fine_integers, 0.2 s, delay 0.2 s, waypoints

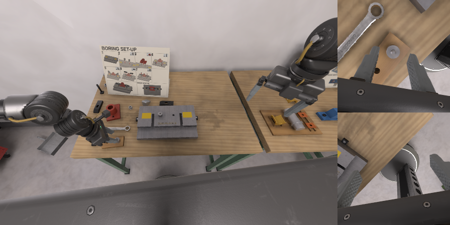R 333 -372 314, 1 0 -100, -64 -77 0, 110. L 387 236 79, 14 -28 -95, -90 -44 0, 46. Base. Camera 120 -7 643, 55 -7 -83, -12 -99 0
33288,-37150,31363,-29488,10738,-78,11000,38723,23647,7935,25013,-15683,3991,4574,0,0,0

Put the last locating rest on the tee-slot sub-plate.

33418,-37347,31396,-29488,10738,-75,11000,38423,24021,7679,24905,-15790,3912,4574,-14,1,-7
